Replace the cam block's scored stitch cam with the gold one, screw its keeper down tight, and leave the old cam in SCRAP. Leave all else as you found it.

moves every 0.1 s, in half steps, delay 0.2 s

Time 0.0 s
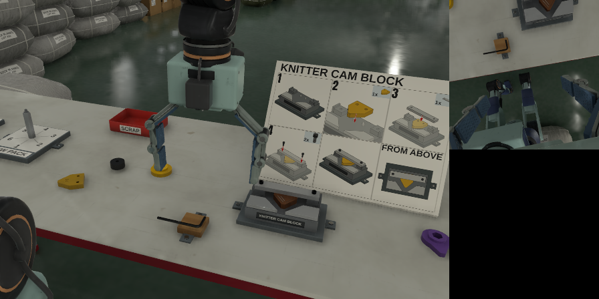C529 R495581380500600501598500480138e445477316

hold
B503503500
B509510500
B517517500
B521521501
B520521501
B513515500
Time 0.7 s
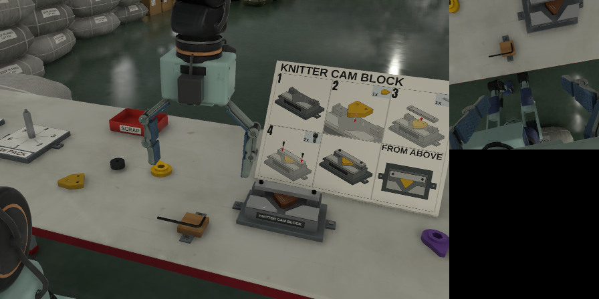C529 R490581387500600501598500480138e440477323

hold
hold
hold
hold
hold
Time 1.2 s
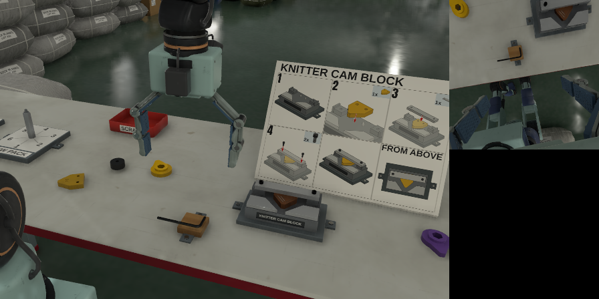C529 R487581391500600501598500480138e437477327

R516510517500516500460
R532522535500532500460
R549534553500548500460
R561538563500560500460
R567542569500564500460
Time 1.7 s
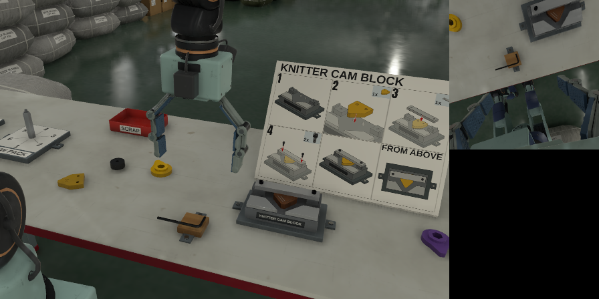C529 R494585398500600500591500458115e438477342

R570546571501568497460
R573546572501570497460
R570544571501568497460
R563540566501562497462
R555536559503556496500
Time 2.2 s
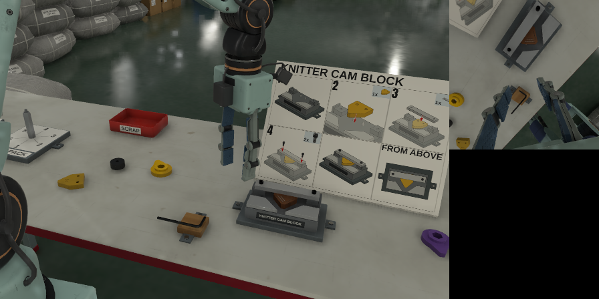C529 R513598418499600499548500412043e445490377

R544528547504544498500
R531518533502530499500
R516508517502516499500
hold
hold
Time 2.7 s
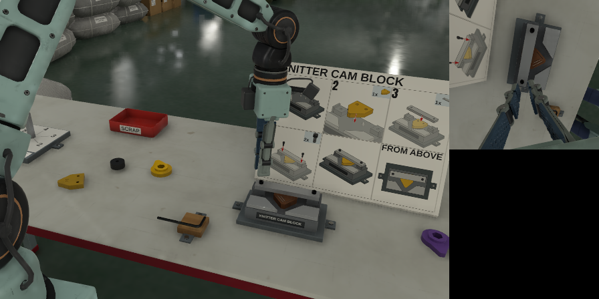C529 R523605428499600499514499401019e452502390

hold
R499516503501540497500
R498530505501576497500e482524530
R498532505501560497500
R498528501500532500500
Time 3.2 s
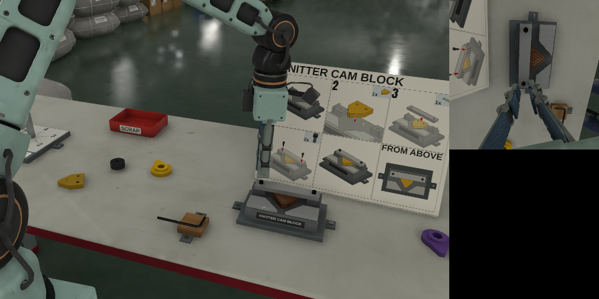C529 R523608429500600500485500401019e450504393

R499520498500512500500
R502514499
R501506502
hold
hold
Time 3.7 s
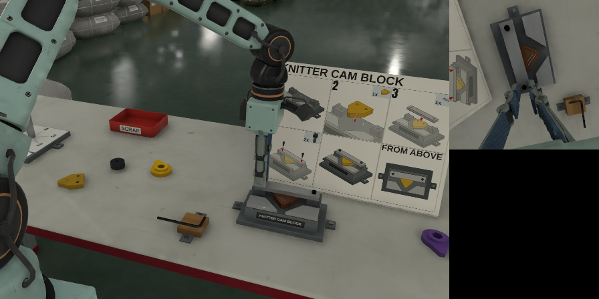C529 R523612429501600500471500404019e449506395

R500502500
R500498500500500500491
R500498500500500500491
R500500500500500500482
R500500500
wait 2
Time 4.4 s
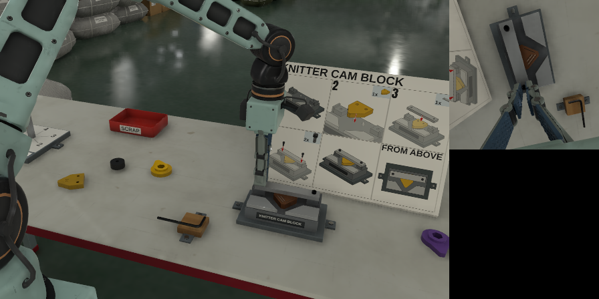C529 R523612429500600500471500404009e449506395

R500500500500490500500
R500500500500450500500
R500500500500408500500
R500500500500390500500
R500500500501386502500
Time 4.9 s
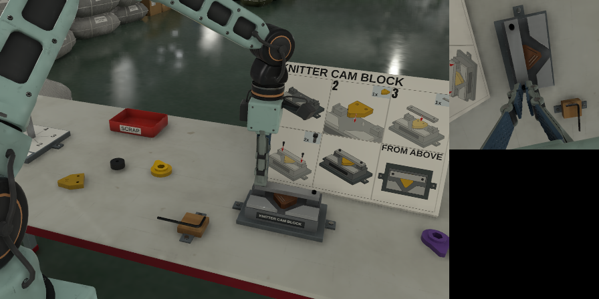C529 R523612429501600500496500400009e451504392

R500500500499386503500e523488479
R500500500498384501500
R500502500500384500500
R500502500501392502510
R500502500499420503504
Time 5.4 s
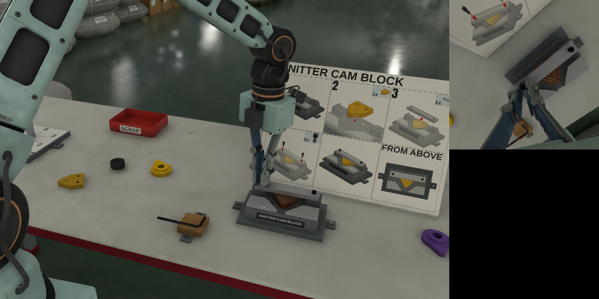C529 R523612429500600500587500451009e458500386

R501502502498448501500
R500500500500460500500
R500500500500462500500
R500500500500462500500
R500500500500464500500
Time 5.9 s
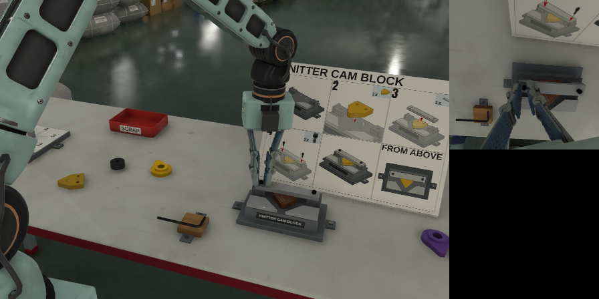C529 R523612429500600500599500512013e462499382

R502500499500480500500
R500500500500494500500
hold
hold
R511500492
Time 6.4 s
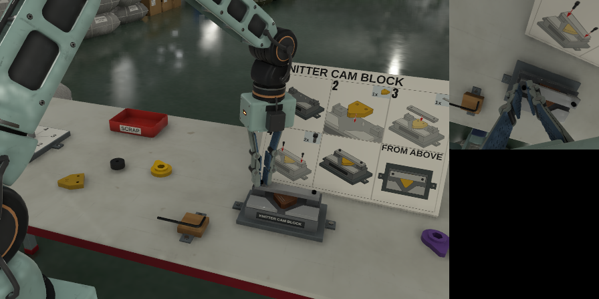C529 R523612429500600500595500532013e463499381

R517502486
R500502484
R484502488500500500500
R476502511
R479502532
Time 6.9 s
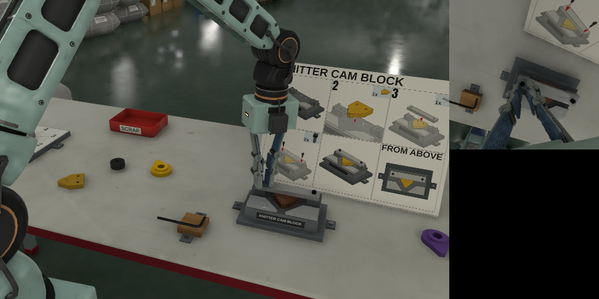C529 R523612426500600501595500532014e463498380

R491502539
R511502528e507518521
R523502492e507508505
R520502466
R505502463
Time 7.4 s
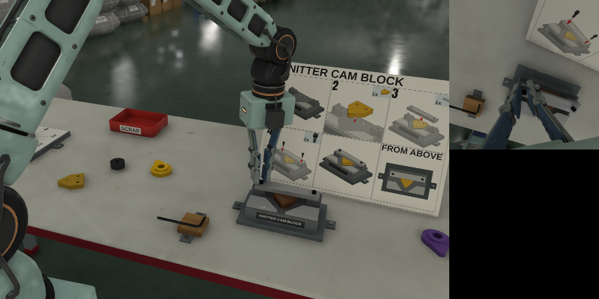C529 R523612431499600501595501532014e463500383

R486502478
R475502509
R479502532
R493502533
R513502520
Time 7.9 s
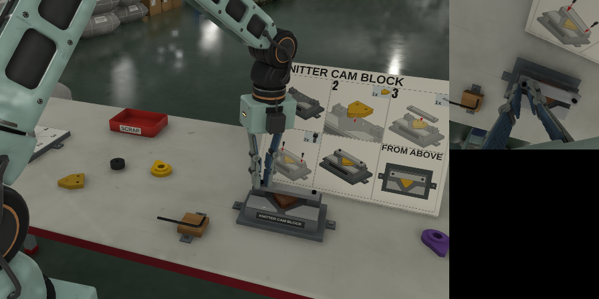C529 R522612429500600501595499531014e461498382

R523500492
R520500469
R506500465
R486500478
R476500511
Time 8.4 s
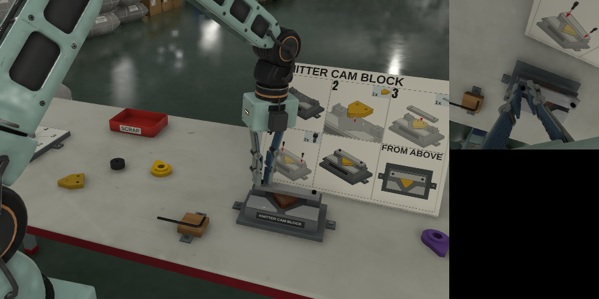C529 R524612427499600501595501532013e463499381

R479500532
R493502533
R513502520
R523500492
R520500469
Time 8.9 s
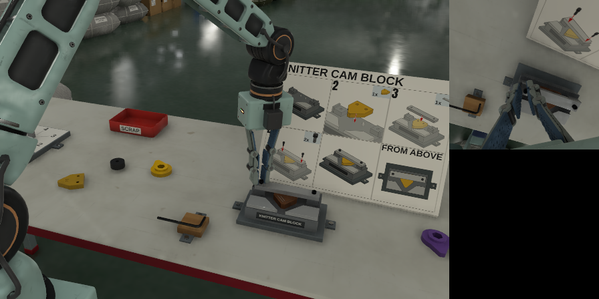C529 R523612432499600500595501532014e463500383

R506500465
R486500478
R476500511
R479500532
R495500532
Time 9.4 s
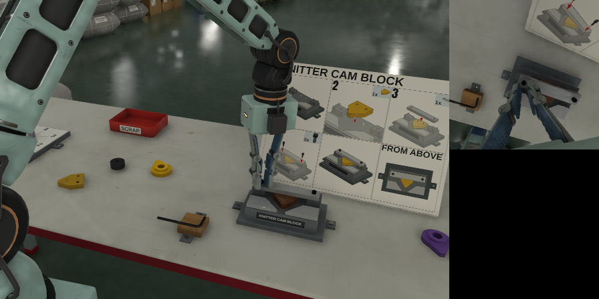C529 R523612427500600501595499531015e462498380

R512502518
R522500490
R520500469
R504500466
R488500477
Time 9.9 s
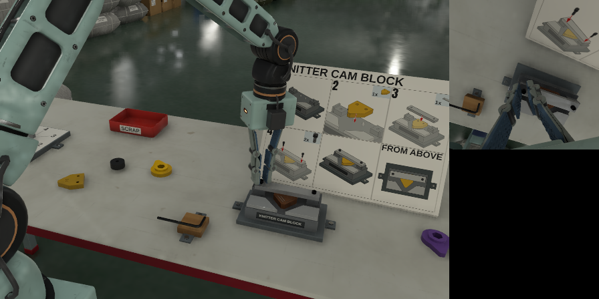C529 R523612429499600501595501532014e464499381

R476498511
R479500532
R495500532
R514500517
R524498489
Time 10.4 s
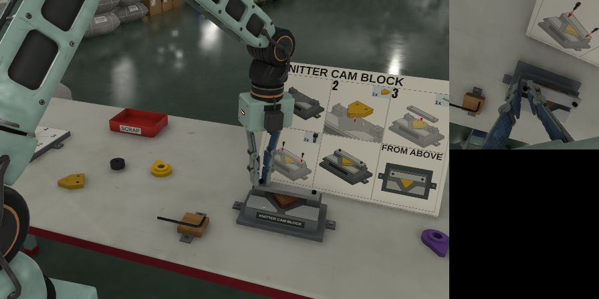C529 R522612431500600500595500532013e462499382

R520500469
R505498468
R486498483
R474500512e478494505
R479500532
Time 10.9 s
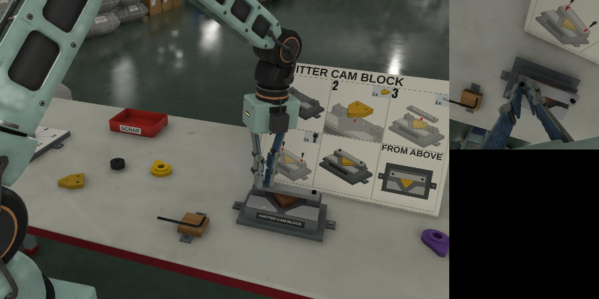C529 R523612426500600501595500532014e463498379

R495500532
R512502518
R524502489
R520500469
R503500471
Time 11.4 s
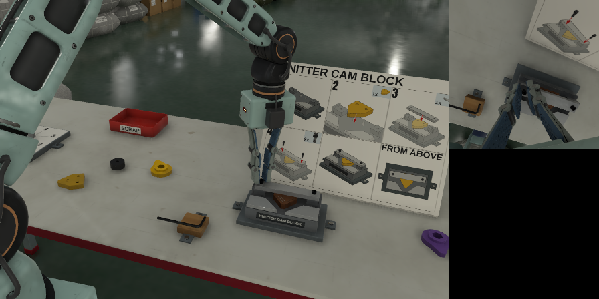C529 R523612430498600500595501532014e463500383

R483500486
R474498512
R480500531
R497502531
R515502515
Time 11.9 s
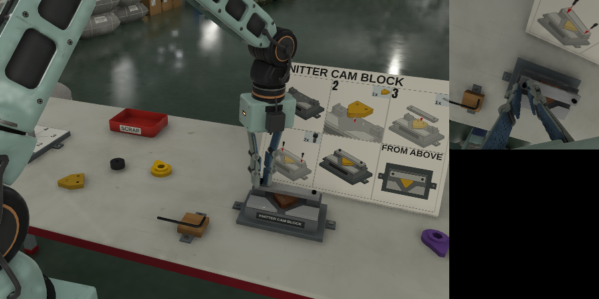C529 R522612430500600501595499532014e461498381

R523500488
R520500469
R504498469
R485498485
R485500506
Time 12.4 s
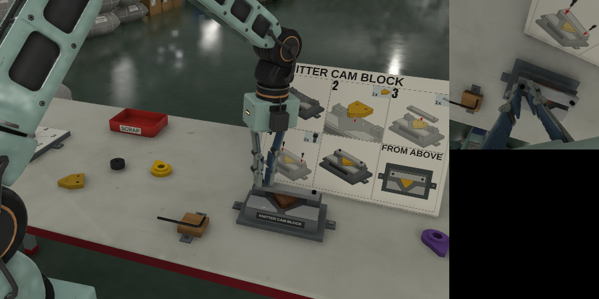C529 R524612427499600501595501532013e463498380

R498502517498492501486
R500502516498454501500
R500500504500412500500
R500500500501392502500
R500500500499388503500
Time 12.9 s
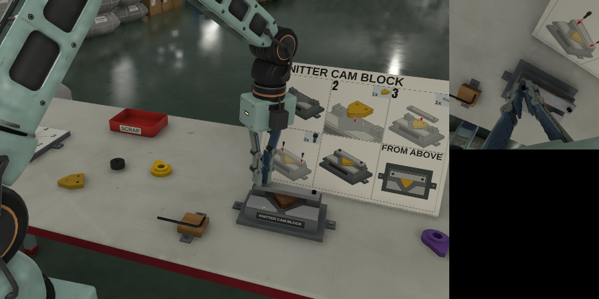C529 R523612429500600500579500562009e464498379

R500500500498390501500e516500487
R499500498500390500500
R499502498501390502500
R499502498499398503500
R499500498498438501500
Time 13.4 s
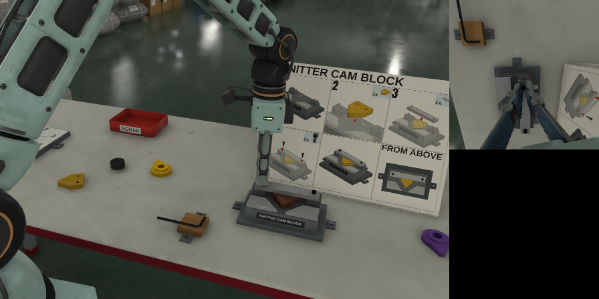C529 R523611429500600500484500599009e470498374

R499500498498480501500
hold
hold
R499500498500478500500
R500498500500458500500
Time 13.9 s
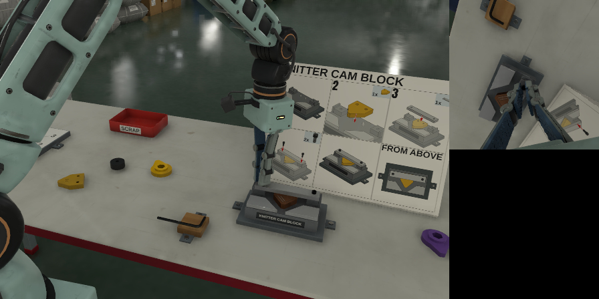C529 R523611429499600499457500590009e472498373

R500498500500470500500
R500498500
hold
hold
R500500500500500500511
hold
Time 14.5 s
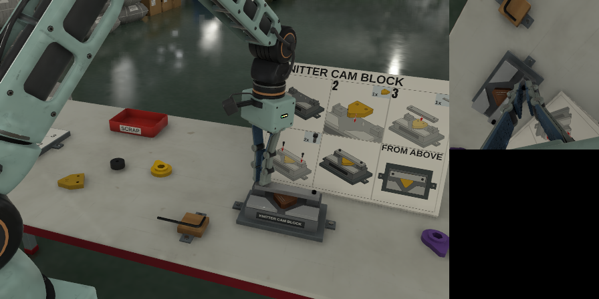C529 R523611429500600500440500580009e473498372

hold
hold
R500498500500508500500
R500492500500546500500
R503484501500586500500
